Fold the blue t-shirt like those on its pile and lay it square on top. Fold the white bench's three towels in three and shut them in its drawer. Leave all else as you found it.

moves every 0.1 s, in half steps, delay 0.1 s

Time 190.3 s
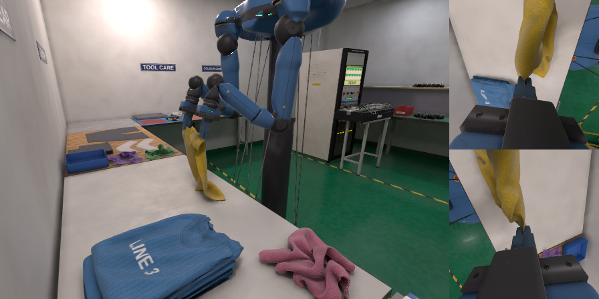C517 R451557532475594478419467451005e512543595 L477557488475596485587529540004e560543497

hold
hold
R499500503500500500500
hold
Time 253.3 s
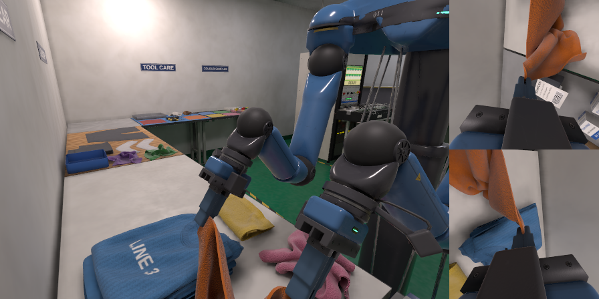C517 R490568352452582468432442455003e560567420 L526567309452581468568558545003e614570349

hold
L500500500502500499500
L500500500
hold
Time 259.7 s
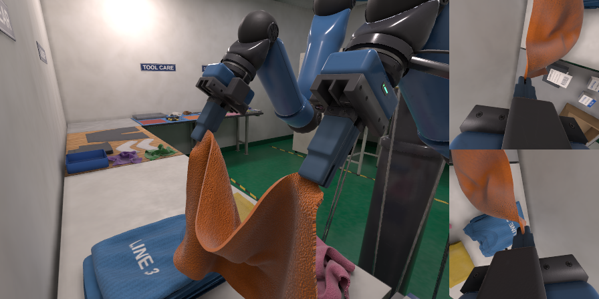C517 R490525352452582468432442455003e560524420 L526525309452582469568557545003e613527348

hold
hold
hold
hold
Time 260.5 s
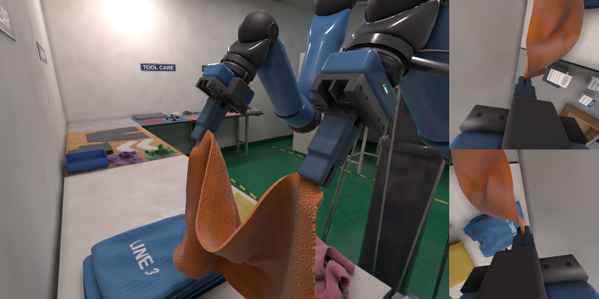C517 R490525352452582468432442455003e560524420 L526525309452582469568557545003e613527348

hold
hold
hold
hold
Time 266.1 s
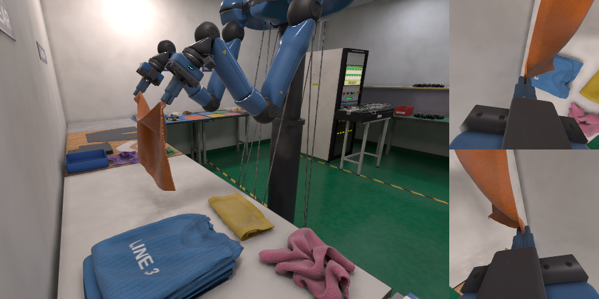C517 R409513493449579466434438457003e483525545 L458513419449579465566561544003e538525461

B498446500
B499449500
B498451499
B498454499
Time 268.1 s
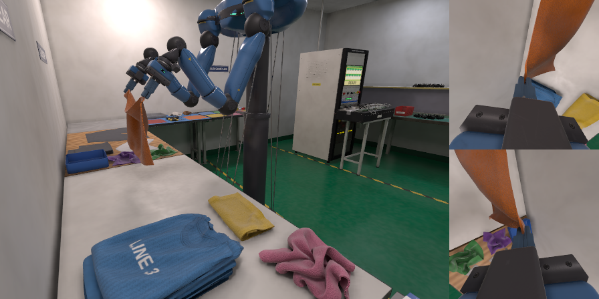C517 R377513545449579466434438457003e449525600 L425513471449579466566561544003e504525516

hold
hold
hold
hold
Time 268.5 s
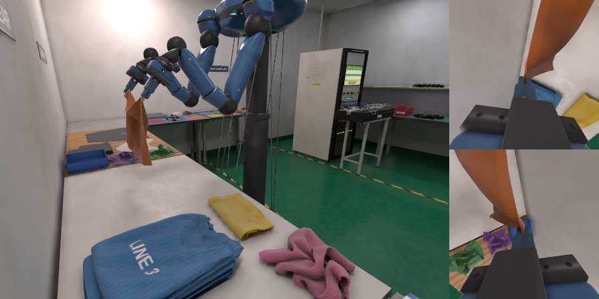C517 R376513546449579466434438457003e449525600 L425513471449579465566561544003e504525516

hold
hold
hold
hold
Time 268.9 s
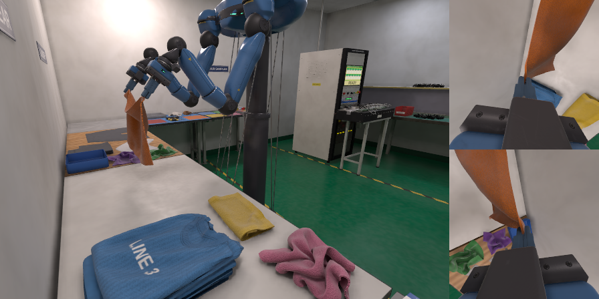C517 R377513545449579466434438457003e449525600 L425513471449579466566561544003e504525517

hold
hold
hold
hold
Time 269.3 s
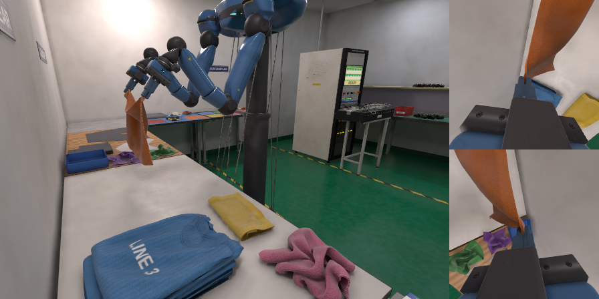C517 R376513545449579466434438457003e449525600 L425513471449579466566561544003e504525517

hold
hold
hold
hold
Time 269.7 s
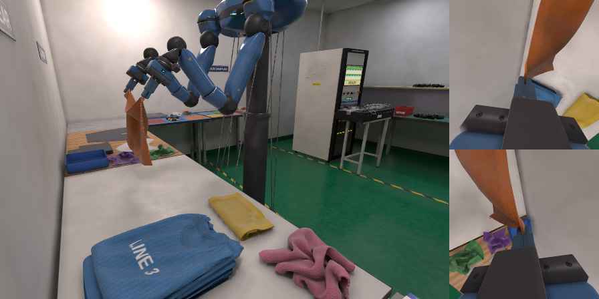C517 R377513545449579466434438457003e449525600 L425513471449579466566561544003e504525517

hold
hold
hold
hold
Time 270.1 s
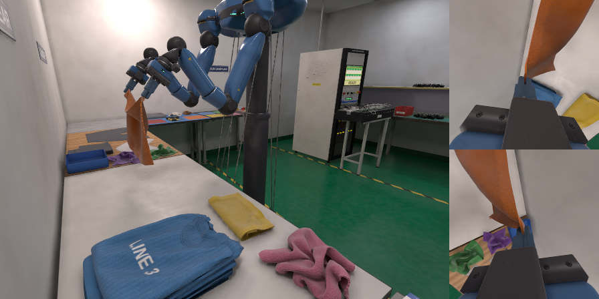C517 R377513545449579466434438457003e449525600 L425513471449579466566561544003e504525517

hold
hold
hold
hold
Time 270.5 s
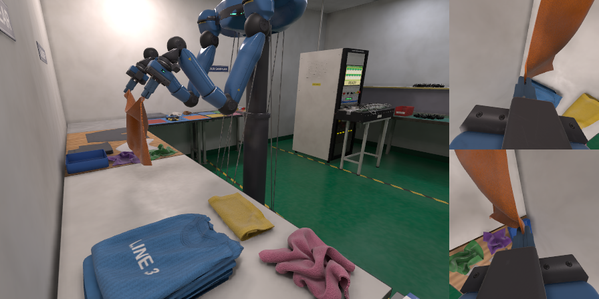C517 R377513545449579466434438457003e449525600 L425513471449579466566561544003e504525517

hold
hold
hold
hold
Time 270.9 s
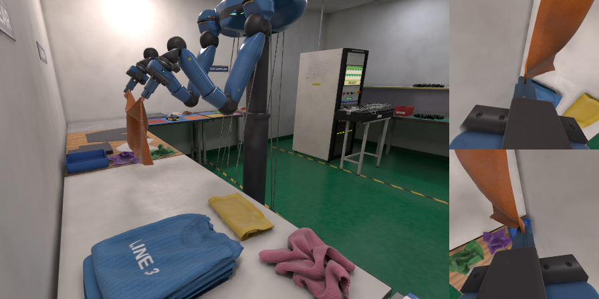C517 R377513545449579466434438457003e449525600 L425513471449579466566561544003e504525517

hold
hold
hold
hold
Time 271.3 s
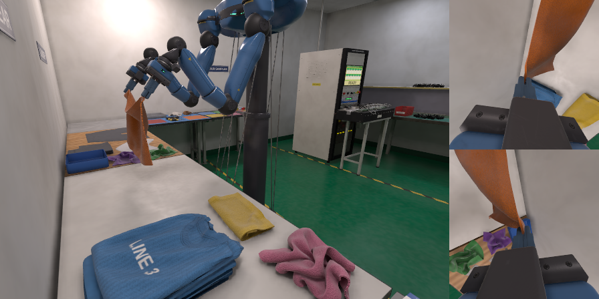C517 R377513545449579466434438457003e449525600 L425513471449579466566561544003e504525517

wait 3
R497504499 L499504498
R481528491 L486528487
R465554484501500497500 L474554474502500499500
R463564483 L470566471
R465564484 L474566474501500497500
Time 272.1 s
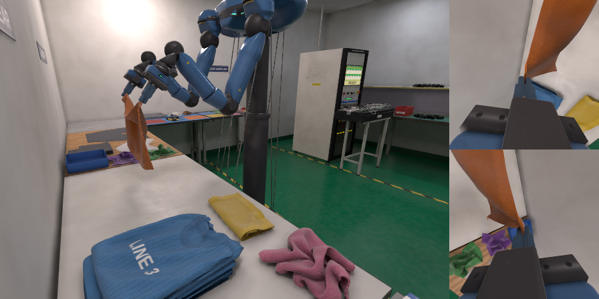C517 R373519544449580467433439456003e449525601 L422519469450579466566561544003e505525516

R471564488502500499500 L480564478
R479562492 L487562484502500499500
R488560497501500497500 L492560491
R493560499 L497560493
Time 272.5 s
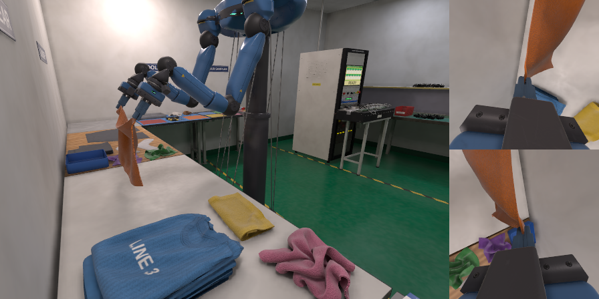C517 R366534541450580467433440456003e450526602 L417534463451581467567559545003e507526517

R497560503 L503560497499500498500
R503560507 L507560501
R508558508 L510560504
R513560510 L514558507
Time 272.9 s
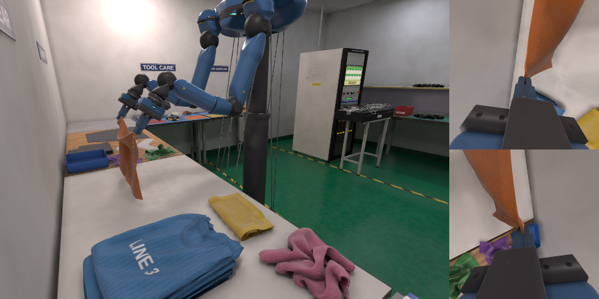C517 R365548541451581467433441455003e454528605 L417548463451581467568559545003e511528519

R516558513 L517556510
R519556514 L521556513
R525554518 L527556517
R531554522 L531556522
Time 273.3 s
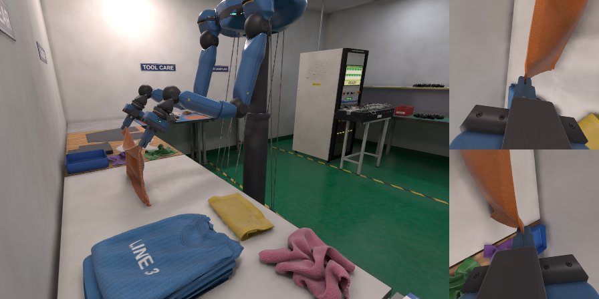C517 R368561544451581467433441455003e459530610 L421561465451581467567559545003e518530522

R540554527 L540554527501500502500
R547552530498500501500 L546552531
R552550535 L552550535
R555550537 L555550537
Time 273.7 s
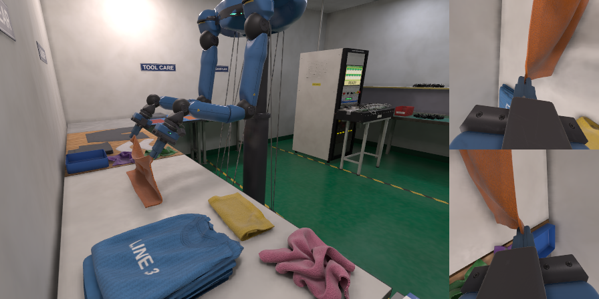C517 R377574549451581467433441456003e469532617 L429574470451580467567559545003e528532528

R552550536501500502500 L555550537498500501500
R550550535 L550550535
R549550534 L546550532
R546550532 L546550531
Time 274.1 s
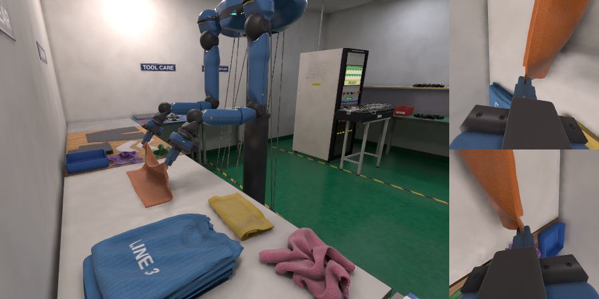C517 R388585557450580467434440456003e481533626 L441585478450580466567560544003e541533535

R546548531 L546548531
R546548531 L546546531
R546546531 L546546531
R545544529 L546544531
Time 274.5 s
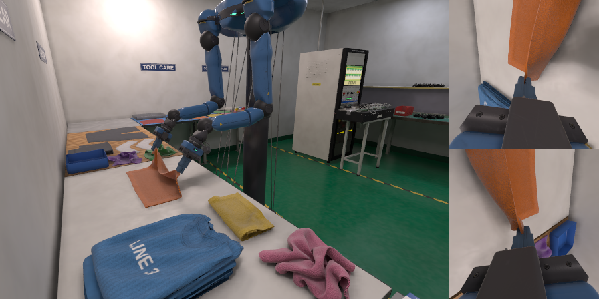C517 R399596564450580467433440456003e489532632 L451596485450580466567560544003e550532540

R542540528 L543540530
R540536528 L540538527
R538534527 L537534526
R536532524 L537532526
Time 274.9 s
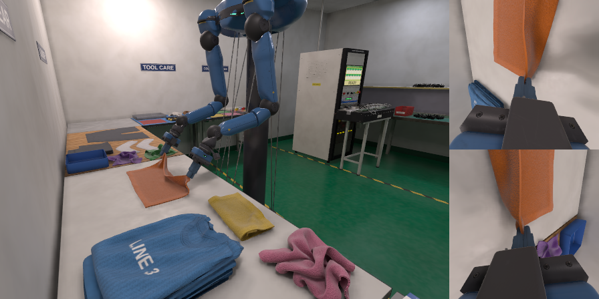C517 R408605570450580467433440456003e495530638 L461605491450580466567560544003e558530543

R534530523 L536530524
R534530525 L535528522
R534526523 L531526522
R533524521 L531524522
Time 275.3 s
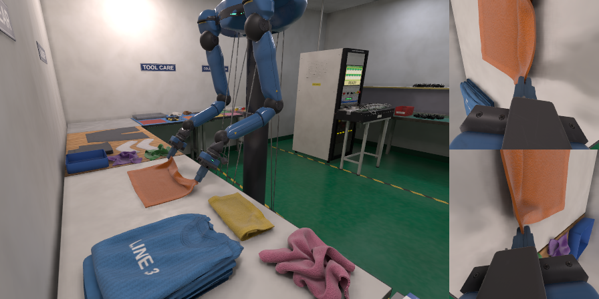C517 R416612576450580467434440456003e499528642 L469612496450580466567560544003e563528545

R530520520 L531520522
R525518518 L528518519
R515510511 L515512511
hold
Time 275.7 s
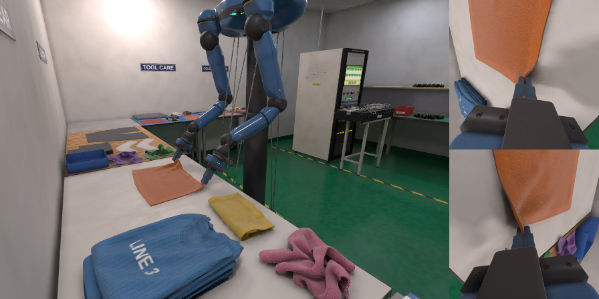C517 R423617580450580467434440456003e502527645 L476617501450580466567560544003e568527545

R500500500
hold
hold
hold
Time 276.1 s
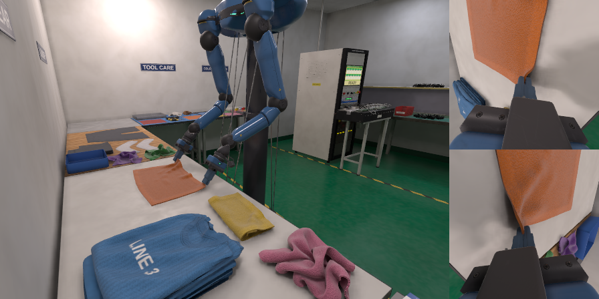C517 R424617581450580467433440456003e502527646 L476617501450580466567560544003e568527545

R496500510 L508500492
R491502519 L515500483
R491500519 L515500485
R494500516500500500510 L512500488500500500510
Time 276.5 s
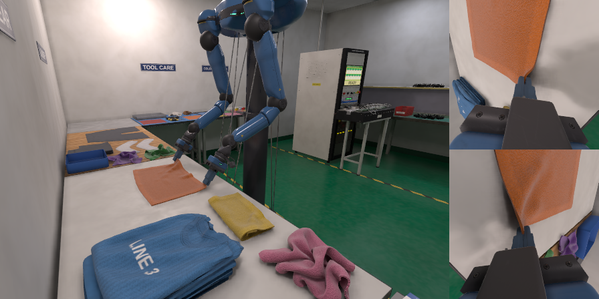C517 R423617583450580467433440456003e504527644 L478617500450580467567560544003e568527548

R498500510500500500507 L508500494500500500507
R501500506500500500517 L506498498500500500517
R502496506 L504498500
R504496505500500500517 L505496502500500500520
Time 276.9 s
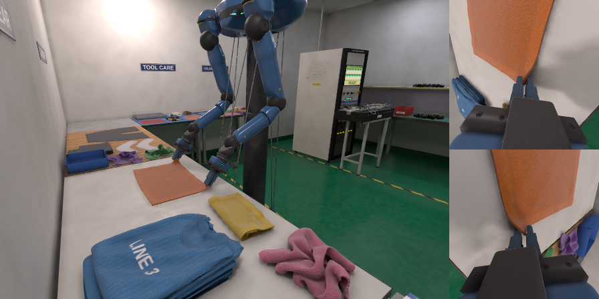C517 R422617585450580467434440456013e506526643 L480617498450580467567560544010e567526550

R504496505 L505494502
R504492505500500500507 L508492503502500499509
R509480507504500494500 L511482506504500494500
R515470509508500488507 L513470510506500489507
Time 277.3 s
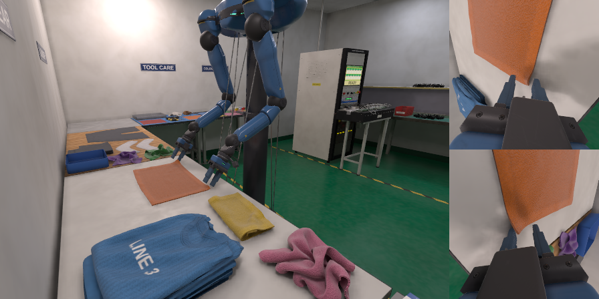C517 R423616586450580467434440456037e507526644 L481616499450580467567560544037e569526551

R518456512508500488500 L516456513508500488500
R517446510508502488500 L518448512510498487500
R503458501505514485500 L503458501513486490500
R484474487499526483500 L483472492516474496500
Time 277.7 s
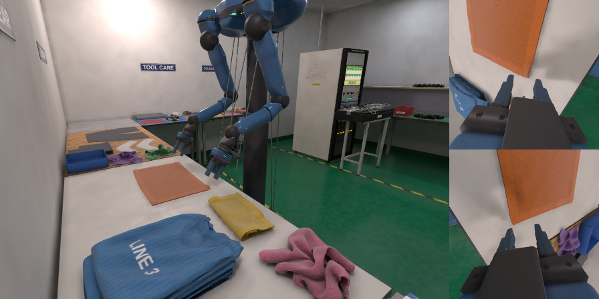C517 R427607588457586472428449453044e511523647 L485607501458586472572551548044e573523553

R474482480497532482500 L474482485516470497500
R474484480497532482500 L471484484517468495500
R477486482497530482500 L472486486517468495500
R477486482497530484500 L475486487518468497500
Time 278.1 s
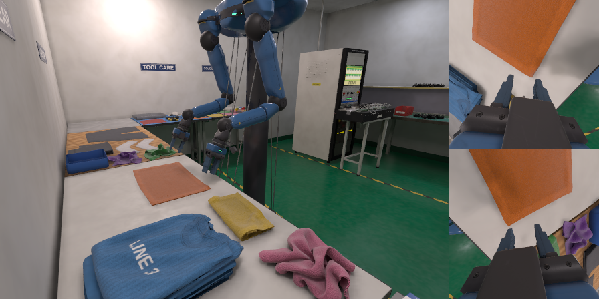C517 R422602585464591479413459472044e505526644 L480602499467591475560541569044e568526549

R478486483497532484500 L477488488518468497500
R480488484497532482500 L477490488516470497500
R480492483497530482500 L477492486516470497500
R478496483498530481500 L475494487517468495500
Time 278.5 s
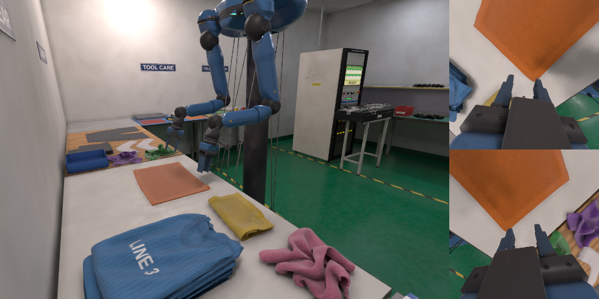C517 R417599581472595484404471495044e497530637 L475599496475595480542529586044e559530545

R478496483498532481500 L475496487517468495500
R478496483497532484500 L475496487517470495500
R480500484499532487500 L477498486514468496500
R480500484502532490500 L477500486509466496500
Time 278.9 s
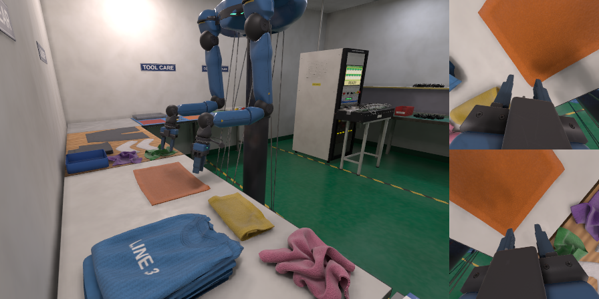C517 R412598578482598488403484519044e488532630 L469598493483598488520516597044e548532540

R480502484502532490500 L475502487507468495500
R480504484501534491500 L475504487507468495500
R480504484501534491500 L475506487508466494500
R481506486502532490500 L475506487508466494500
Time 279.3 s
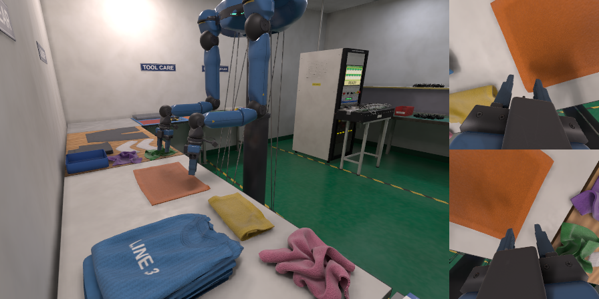C517 R408599574487599493410491543044e480533625 L464599490489599490495509599044e539533535

R480508484502532490500 L475508487507468495500
R482510484503534492500 L476510489507468497500
R483510485501534493500 L477510488509466496500
R484512487501532491500 L477512486508466494500
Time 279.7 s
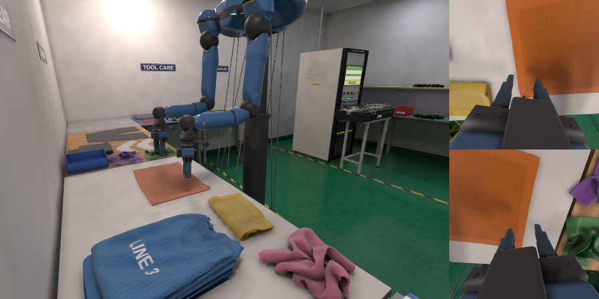C517 R404601571493600498424496565044e472533619 L458601487495600494470504595044e530532529

R483516485502532490500 L475514487507468495500
R483516485503532492500 L477514488507470495500
R490508491500520496500 L486508493504482498500
L495502498502494499500
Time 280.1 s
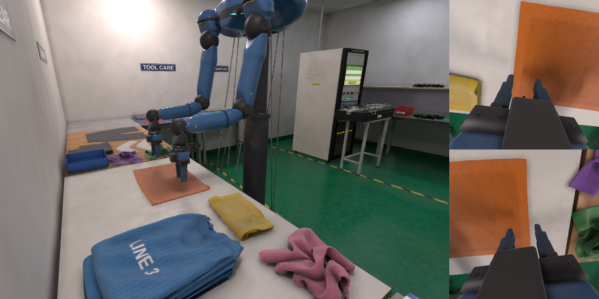C517 R400604568499600501443499582044e464531613 L453604484500600499447500585044e521531524

hold
hold
hold
hold
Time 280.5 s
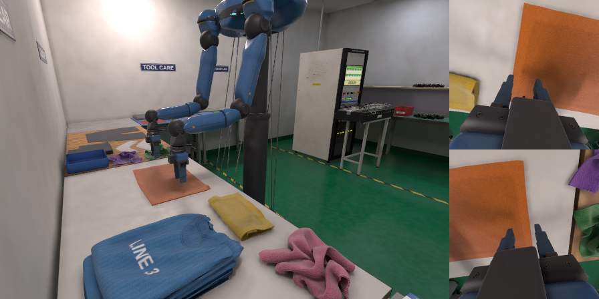C517 R399604567500600500445500584044e463531613 L452604484501600500445500583044e519530523

R503518497 L499518498
R508534494500502500500 L499534498500502500500
R508538494500504500500 L499538498
R507534495500504500500 L499534498498502501500
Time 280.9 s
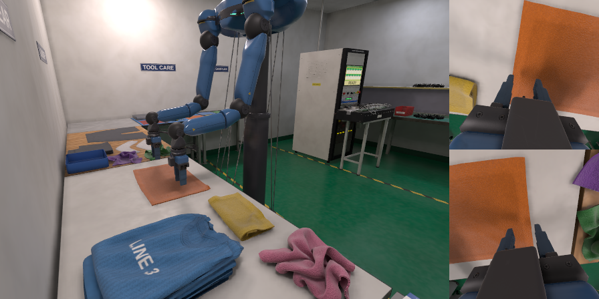C517 R400608567500600500445500584044e463531613 L452608484501600500445500584044e519530523

R505532496500504500500 L500532500498504501500
R504528498500504500500 L500530500
R502526499 L500526500
R502526499 L500524500
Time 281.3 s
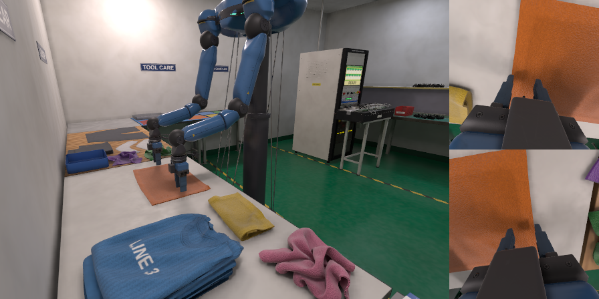C517 R401616566500600500448500586044e462530611 L452616483500600500447500585044e516529521

R502524499 L500524500
R500520500 L500522500
R500512500
hold
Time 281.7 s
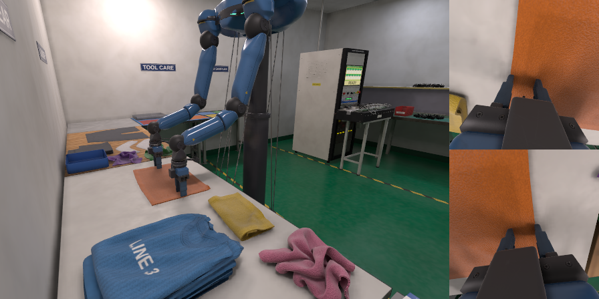C517 R402621566500600500448500586044e460530610 L452621483500600500447501585044e514529520

hold
hold
R501504502500500500492 L503504501502500499492
hold
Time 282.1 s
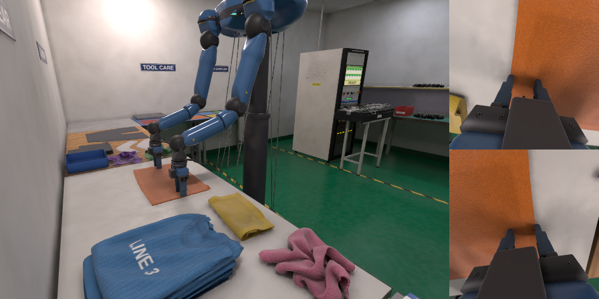C517 R402621566500600500448500586044e460530610 L452621483500600500447500585044e514529520

hold
hold
hold
L500504500
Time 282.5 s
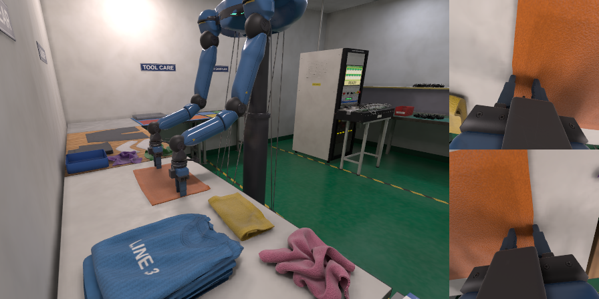C517 R401621566500600500448500586036e460530610 L452621483500600500447500585036e514529520

R502504499500500500494 L501504502500500500494
R503504497 L499504503
R505504496502500499494 L498504505499500498494
R505504496 L497504508
